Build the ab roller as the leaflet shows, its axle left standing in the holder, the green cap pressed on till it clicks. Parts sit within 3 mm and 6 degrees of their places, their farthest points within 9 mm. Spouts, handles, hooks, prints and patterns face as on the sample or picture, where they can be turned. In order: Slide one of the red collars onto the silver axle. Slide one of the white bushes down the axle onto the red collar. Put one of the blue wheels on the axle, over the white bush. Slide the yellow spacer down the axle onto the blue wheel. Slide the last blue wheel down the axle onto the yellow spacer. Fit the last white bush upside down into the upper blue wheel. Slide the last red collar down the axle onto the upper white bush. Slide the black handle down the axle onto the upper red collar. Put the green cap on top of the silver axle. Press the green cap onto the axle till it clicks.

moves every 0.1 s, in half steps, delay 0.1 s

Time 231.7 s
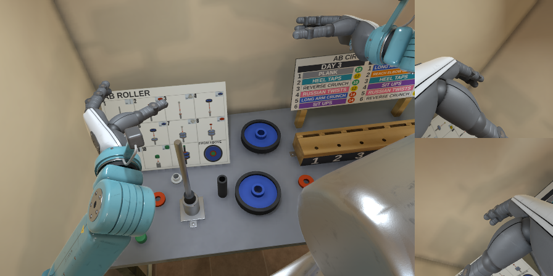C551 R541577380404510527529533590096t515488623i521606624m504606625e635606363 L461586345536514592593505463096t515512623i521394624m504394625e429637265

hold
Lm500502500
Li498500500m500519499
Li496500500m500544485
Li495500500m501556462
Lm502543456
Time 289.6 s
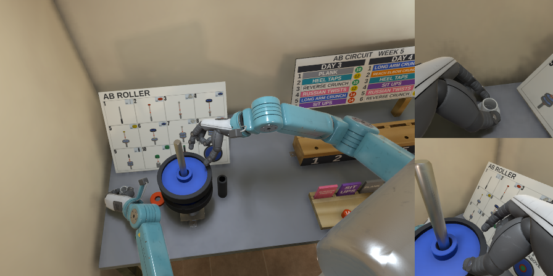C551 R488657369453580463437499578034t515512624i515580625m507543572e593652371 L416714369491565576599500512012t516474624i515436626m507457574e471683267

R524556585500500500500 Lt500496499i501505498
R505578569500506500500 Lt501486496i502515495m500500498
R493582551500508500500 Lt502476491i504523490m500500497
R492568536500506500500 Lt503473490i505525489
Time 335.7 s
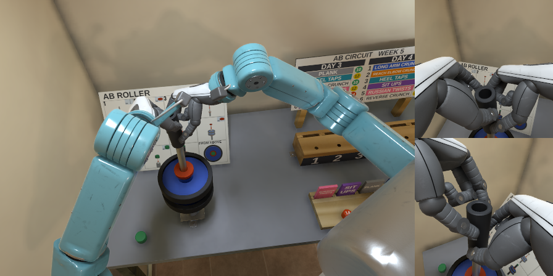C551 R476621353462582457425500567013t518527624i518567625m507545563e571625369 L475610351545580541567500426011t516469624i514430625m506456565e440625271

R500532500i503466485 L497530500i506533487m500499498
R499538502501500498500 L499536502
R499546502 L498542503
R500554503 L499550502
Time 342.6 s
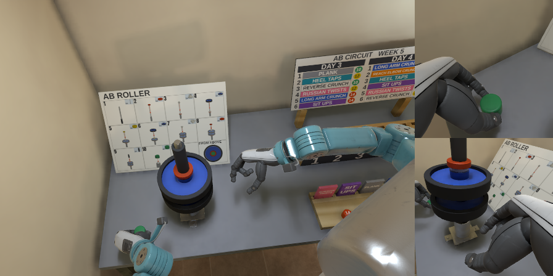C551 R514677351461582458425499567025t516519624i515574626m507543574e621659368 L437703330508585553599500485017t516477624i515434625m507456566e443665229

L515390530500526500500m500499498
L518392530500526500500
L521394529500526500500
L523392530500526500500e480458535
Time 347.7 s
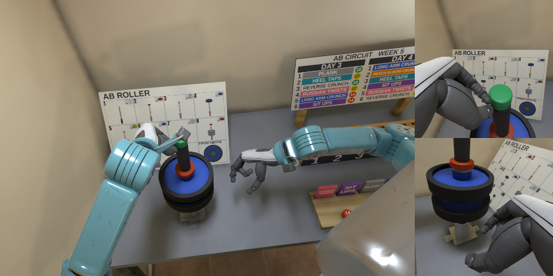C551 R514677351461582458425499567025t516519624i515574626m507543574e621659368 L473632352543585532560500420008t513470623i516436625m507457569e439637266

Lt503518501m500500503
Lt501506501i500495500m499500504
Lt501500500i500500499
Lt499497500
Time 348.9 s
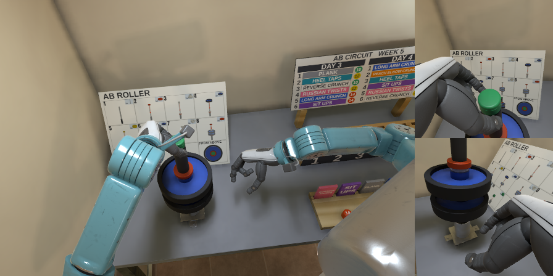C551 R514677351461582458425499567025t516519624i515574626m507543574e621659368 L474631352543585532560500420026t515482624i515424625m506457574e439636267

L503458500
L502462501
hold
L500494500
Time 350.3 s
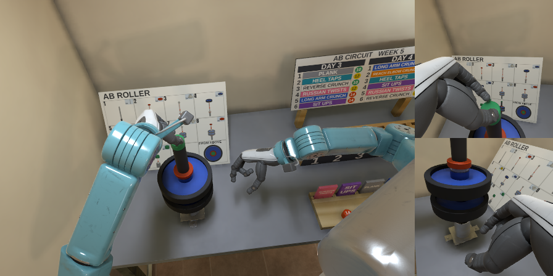C551 R514677351461582458425499567025t516519624i515574626m507543574e621659368 L474623352543585532560500420009t515471624i515437626m506457574e440631270

Lt501500500i500501500
Lt500499500i500501500m501500500
Li499496501m500500501
L501500498
hold
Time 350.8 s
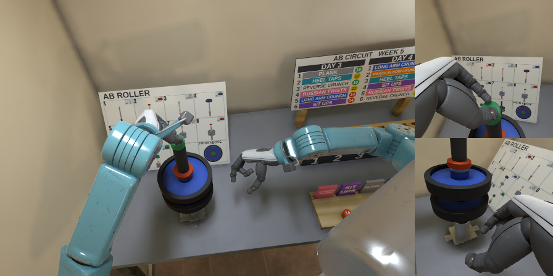C551 R514677351461582458425499567025t516519624i515574626m507543574e621659368 L474623352543585532560500420004t516468624i516441625m506457574e440631270

hold
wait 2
L500504500
L500510497
L500518497
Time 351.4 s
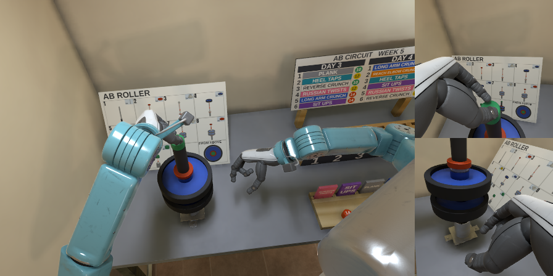C551 R514677351461582458425499567025t516519624i515574626m507543574e621659368 L474623352543585532560500420004t515467624i516440625m506456575e440631270

L500524500
L499534502
L499542502
L499544502t498498500i499500500
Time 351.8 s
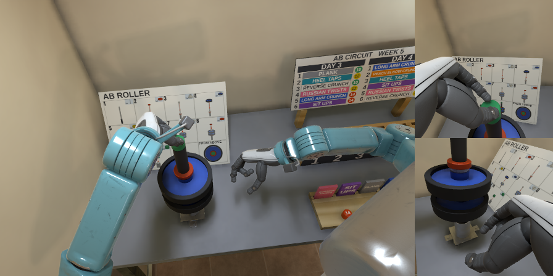C551 R514677351461582458425499567025t516519624i515574626m507543574e621659368 L474624352543584534560502420006t517469625i516439625m506456575e439633268

Li499503499
L500532503t496493498i500507498m500500498
L502516504t497490497i501511497m500500497
L502502504t497489497i501512497
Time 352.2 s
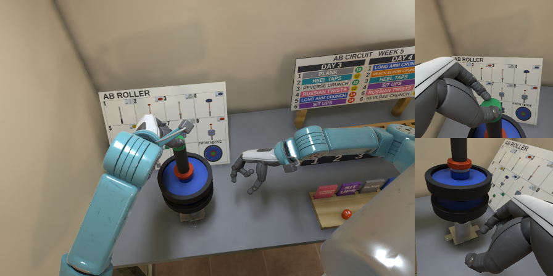C551 R514677350461582458425499567025t516519624i515574626m507543574e621659368 L474625351543583535560502420006t519468625i516437626m506456574e439634268

L502500504t497488496i501513496m500500497
Lt498487496i501513496m500500497
Lm500500497
Lt499488496i502512496m500500497
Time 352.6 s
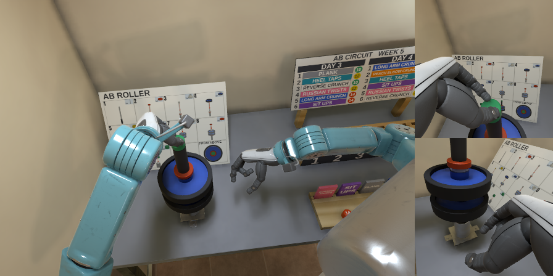C551 R514677351461582458425499567025t516519624i515574626m507543574e621659368 L474624352543584532560500420007t517469625i516438626m506456571e440632269

Lt499489497i501510497
L500500500t498500499i500499499m500500501
Lt498517501i499482501m500501504
Lt498526500i499473500
L502500501t499526500i500474500m500501504
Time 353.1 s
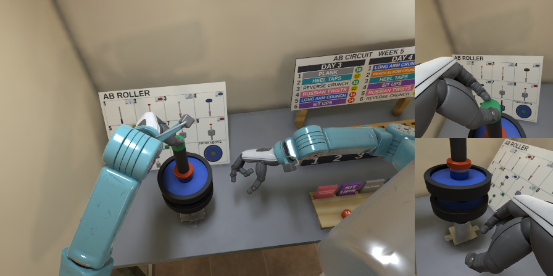C551 R514677351461582458425499567025t516519624i515574626m507543574e621659368 L474624352543585532560500420017t515476625i515430626m506457571e440632269

Lt500515499i500486499m500500502
L498496499m500499502
L489484495i500499500
L483466496
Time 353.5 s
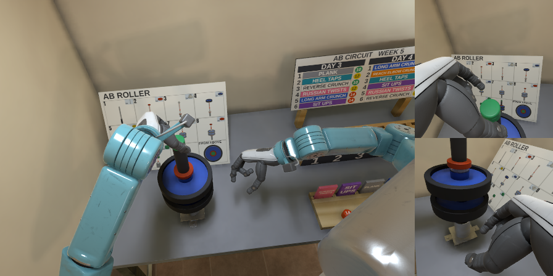C551 R514677351461582458425499567025t516519624i515574626m507543574e621659368 L474623352543585532560500420047t515496624i515410626m506457574e440631269

L489440512
L498420530i500501500
L508412545
L512412550
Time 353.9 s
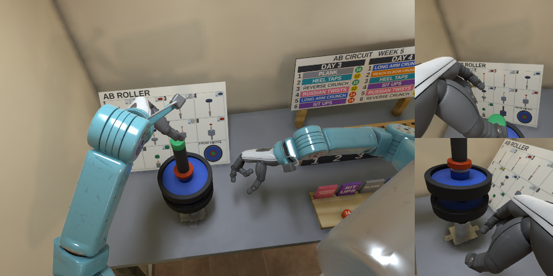C551 R514677351461582458425499567025t516519624i515574626m507543574e621659368 L472610356543585532560500420048t515496624i515410626m506456574e444620277

L510412548
L508416545
L506432536
L504454525
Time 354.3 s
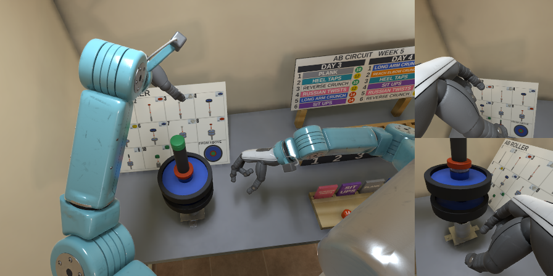C551 R514677351461582458425499567025t516519624i515574626m507543574e621659368 L475591365543585531560499420047t515496624i515411626m506456574e454604285

L501478513
hold
hold
L498500499
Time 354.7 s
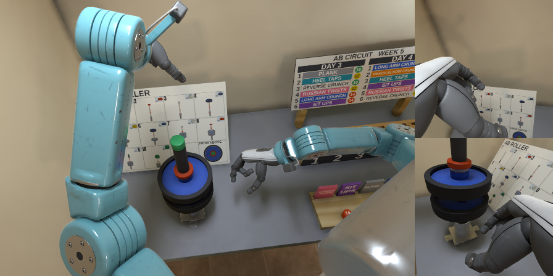C551 R514677351461582458425499567025t516519624i515574626m507543574e621659368 L475587368543585532560500420047t515496624i515411626m506456574e456601286

hold
hold
hold
hold
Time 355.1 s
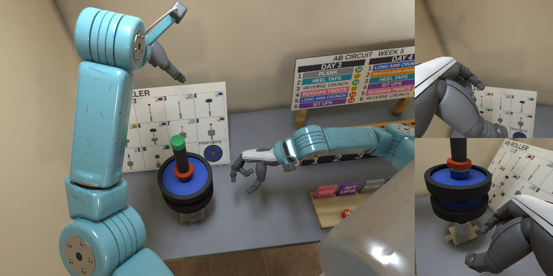C551 R514677351461582458425499567025t516519624i515574626m507543574e621659368 L475587368543585532560500420047t515496624i515411626m506456574e456602286

hold
hold
hold
hold
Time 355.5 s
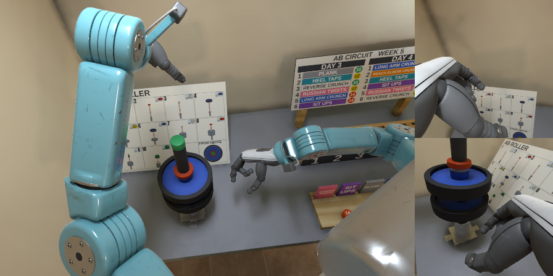C551 R514677351461582458425499567025t516519624i515574626m507543574e621659368 L475587368543585532560500420047t515496624i515411626m506456574e456602286

done
